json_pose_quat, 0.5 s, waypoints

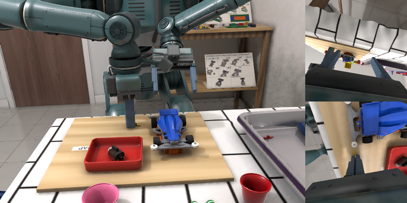R 450 -156 21, 0 0 -100, 99 -10 0, 2. L 362 -17 57, 73 -18 -66, 22 98 -2, 92. Base. Camera 982 -233 283, -90 22 -37, 25 97 -3
{"right": {"position": [0.450, -0.156, 0.021], "rotation": [0.002, -0.743, -0.669, 0.000], "gripper": 0.002}, "left": {"position": [0.362, -0.017, 0.057], "rotation": [0.410, 0.096, 0.905, -0.055], "gripper": 0.092}, "base": [0.000, 0.000, 0.000]}

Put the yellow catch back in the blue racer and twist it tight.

{"right": {"position": [0.452, -0.144, 0.062], "rotation": [-0.008, -0.784, -0.621, 0.002], "gripper": 0.000}}
